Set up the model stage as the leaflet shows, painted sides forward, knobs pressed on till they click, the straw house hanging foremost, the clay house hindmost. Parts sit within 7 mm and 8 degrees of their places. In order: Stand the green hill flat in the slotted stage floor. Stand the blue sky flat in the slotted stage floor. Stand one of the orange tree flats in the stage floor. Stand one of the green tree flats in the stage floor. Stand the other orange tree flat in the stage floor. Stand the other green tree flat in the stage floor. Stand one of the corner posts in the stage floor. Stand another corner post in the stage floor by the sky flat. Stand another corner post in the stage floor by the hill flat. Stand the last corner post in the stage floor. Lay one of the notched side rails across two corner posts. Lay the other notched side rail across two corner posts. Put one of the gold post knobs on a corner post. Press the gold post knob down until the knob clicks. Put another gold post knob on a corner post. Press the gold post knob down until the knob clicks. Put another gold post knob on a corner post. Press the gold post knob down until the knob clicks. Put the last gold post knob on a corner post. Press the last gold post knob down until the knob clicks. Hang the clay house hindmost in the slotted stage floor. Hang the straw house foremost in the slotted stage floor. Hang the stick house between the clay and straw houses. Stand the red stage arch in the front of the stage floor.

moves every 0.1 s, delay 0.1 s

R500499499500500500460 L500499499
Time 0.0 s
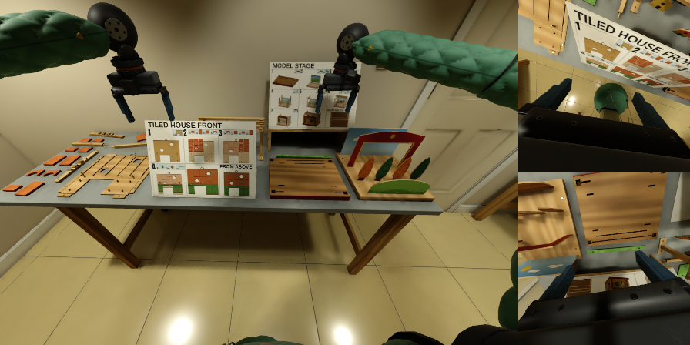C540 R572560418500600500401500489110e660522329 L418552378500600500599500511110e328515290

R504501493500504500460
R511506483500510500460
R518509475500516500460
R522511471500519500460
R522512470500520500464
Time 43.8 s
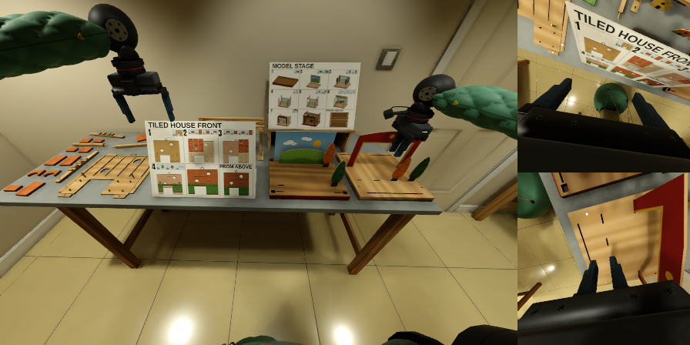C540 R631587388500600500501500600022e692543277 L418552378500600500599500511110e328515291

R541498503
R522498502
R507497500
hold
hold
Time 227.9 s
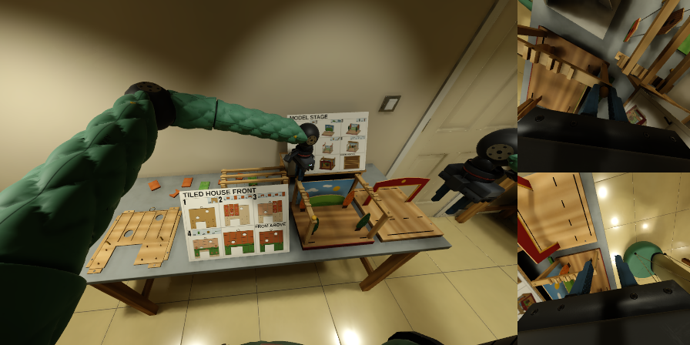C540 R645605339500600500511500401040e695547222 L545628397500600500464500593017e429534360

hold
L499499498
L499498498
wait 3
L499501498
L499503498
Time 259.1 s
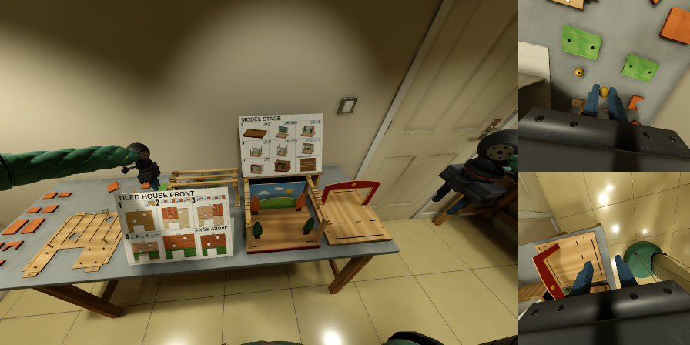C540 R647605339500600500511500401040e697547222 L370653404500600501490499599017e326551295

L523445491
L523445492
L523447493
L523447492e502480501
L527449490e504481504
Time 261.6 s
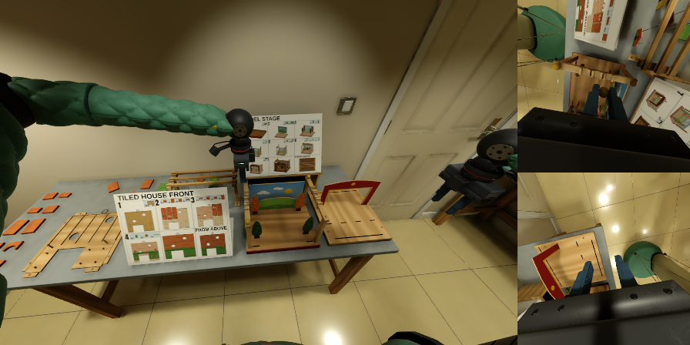C540 R646605340500600500511500401040e696547223 L489605369500600500490500599017e367523336

L553499481
L554498481
L555499481
L555501482
L554504481e558503519
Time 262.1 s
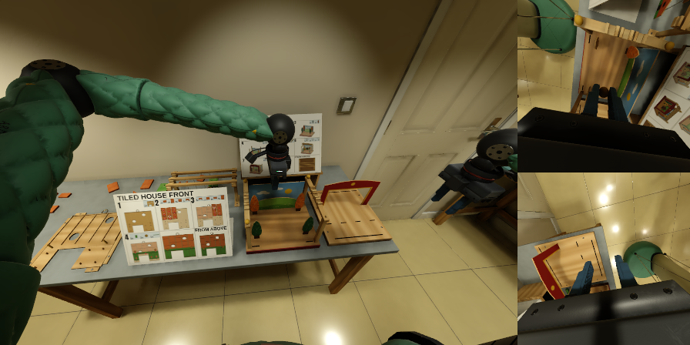C540 R646605339500600500511500401040e696547223 L517605360500600500490500599017e392522349

L553508482
L552512481
L551518482
L549521483
L548523483
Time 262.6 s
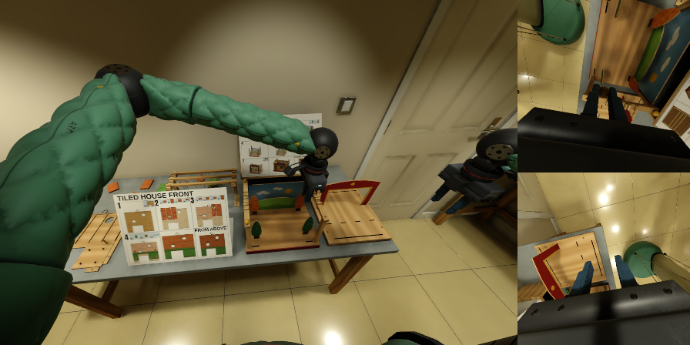C540 R645605339500600500511500401040e695547223 L545612352500600500490500599017e420525357

L546525484
L533526488e543518503
L520525492
L507514497
hold
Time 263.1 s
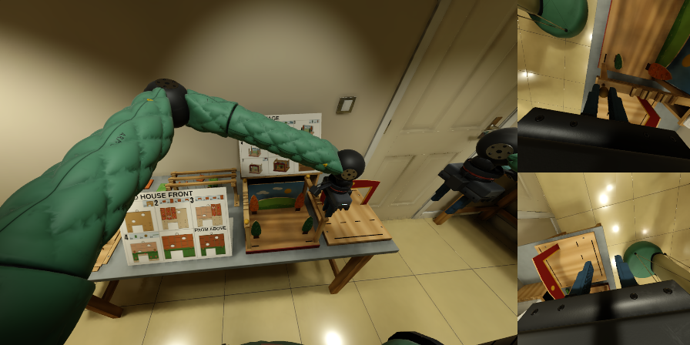C540 R645605339500600500511500401040e695547223 L562625346500600500490500599017e441533360

hold
hold
L499500498
L498501498
L498502498
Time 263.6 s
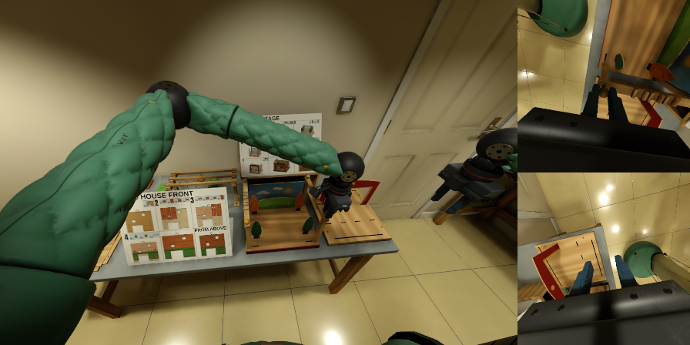C540 R645605339500600500511500401040e695547223 L562626346500600500490500599017e442534360

L498502499500499500500
L499503499
L499502499500500500500
L499501498
hold
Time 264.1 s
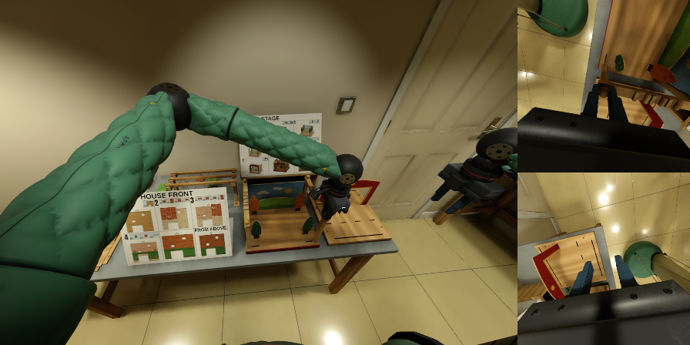C540 R645605339500600500511500401040e695547223 L562628346500600500489500599017e442535360

hold
L499498499
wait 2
L499501499
L499503499
L499503499
L499500499500500500514
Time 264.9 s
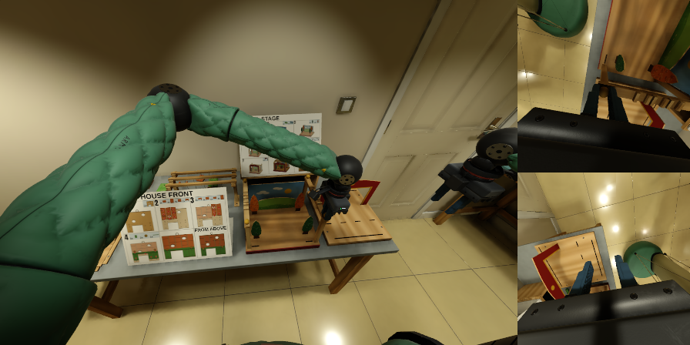C540 R645605339500600500511500401040e695547223 L562629346500600500489500599017e442536361

hold
hold
hold
L499497499
L499491498
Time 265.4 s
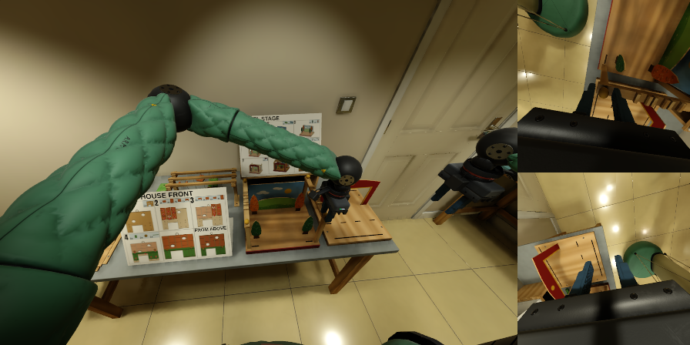C540 R645605339500600500511500401040e695547223 L562629346500600500489500599031e442536361

L499485498
L499483499
L499484499
L499489499
hold
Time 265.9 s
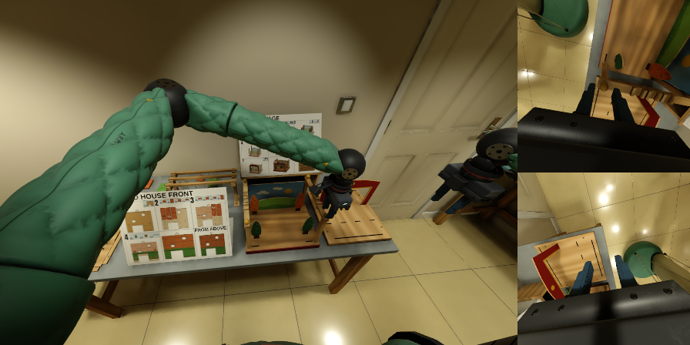C540 R645605339500600500511500401040e695547223 L562623346500600500489500599031e441533360

hold
L499499499500500500469
hold
hold
hold
hold
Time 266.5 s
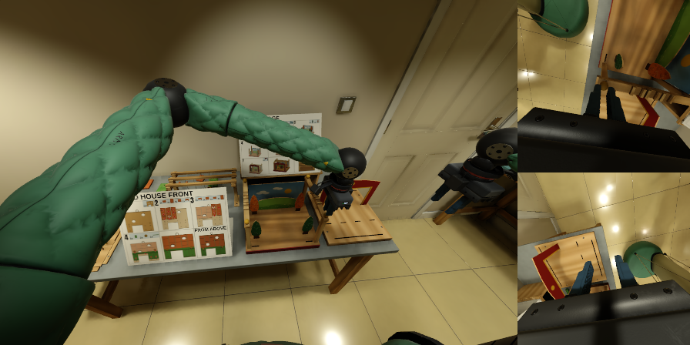C540 R645605339500600500511500401040e695547223 L562623346500600500489500599001e441532360

hold
L499499499
L499502499
L499504499
L499506499
L499506499
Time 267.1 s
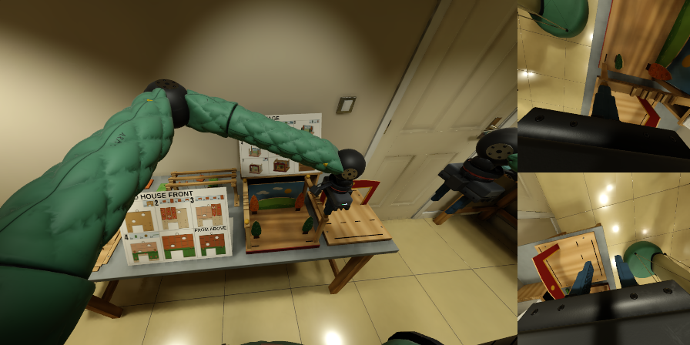C540 R645605339500600500511500401040e695547223 L562624346500600500489500599000e441533360

hold
hold
L499504498
L499507499
L499509499
L499510499
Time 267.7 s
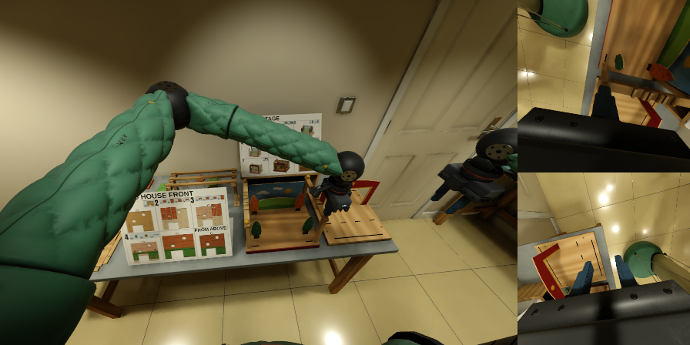C540 R645605340500600500511500401040e695547224 L562626347500600500489500599000e442534361

L498511498
L498512499
hold
hold
hold
L498501498
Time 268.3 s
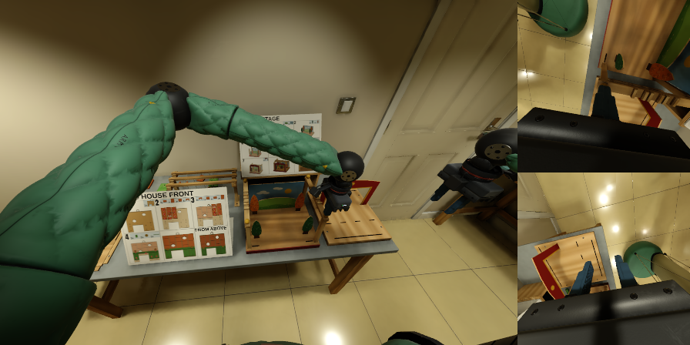C540 R645605340500600500511500401040e696547224 L563626347500600500489500599000e442535361

L497491498
L492484501
L483480505
L468485510
L456493516501500500522
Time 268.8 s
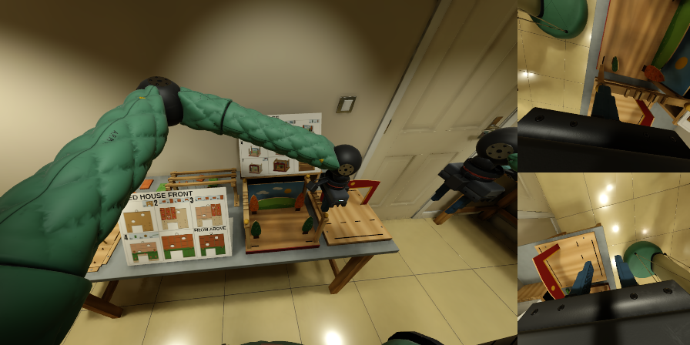C540 R645605339500600500511500401040e695547223 L557620348500600500489500599000e437531360

L450498519e456499497
L449500521500500500500e456499495
L449500521e455498493
L450500520
L450499520
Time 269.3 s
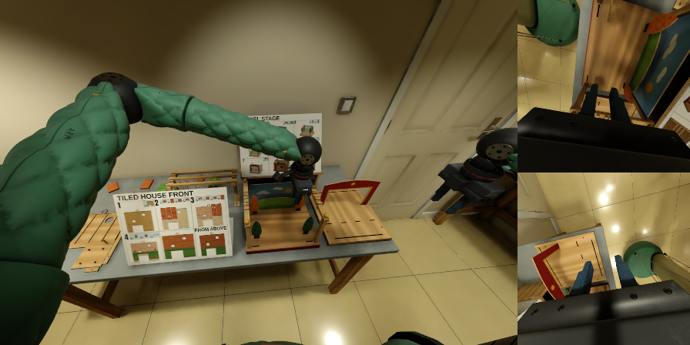C540 R645604339500600500511500401040e696547223 L533620358500600500489500599022e414529357

L448500520
L449500519
L448500520
L449499521e462501485
L449499521e464500484
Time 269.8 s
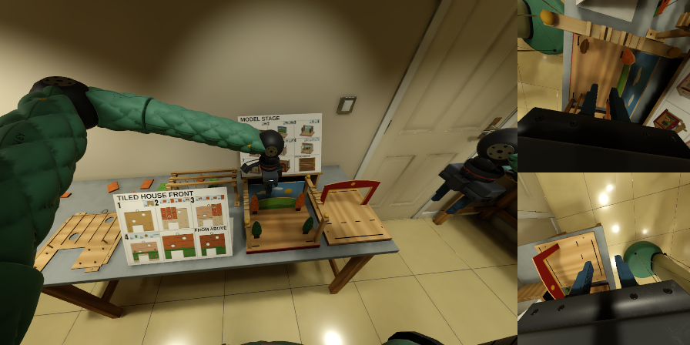C540 R646604339500600500511500401040e696547223 L507620369500600500489500599022e389529349

L448499521e462501482
L449500520e465504482
L449499520e468504482
L449499521e468504481
L450500520e470503481
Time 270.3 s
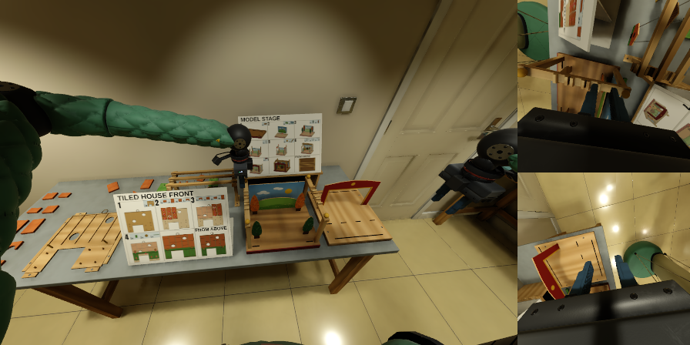C540 R646605339500600500511500401040e696547223 L481621379500600500489500599022e368530339

L448500520
L449499520
L450500520
L455500517
L463499514e487502489
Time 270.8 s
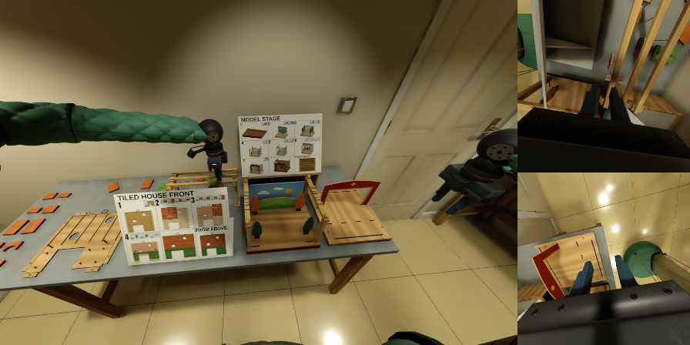C540 R646605339500600500511500401040e696547223 L455621390500600500489500599022e353531327

L479498508
L492498503
hold
hold
L499508498
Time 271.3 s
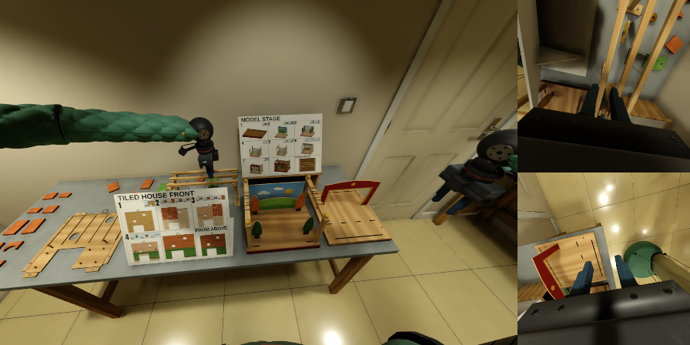C540 R647605340500600500511500401040e696547223 L448621393500600500489500599022e348532323

L498516498
L498522499
L499521500
L499521499
L499518498
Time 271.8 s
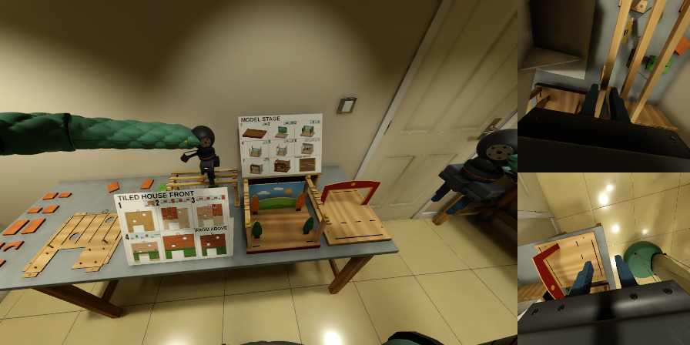C540 R646605340500600500511500401040e697547223 L448631393500600500489500599022e349536324

L499511498
hold
hold
L499498499500500500478
hold
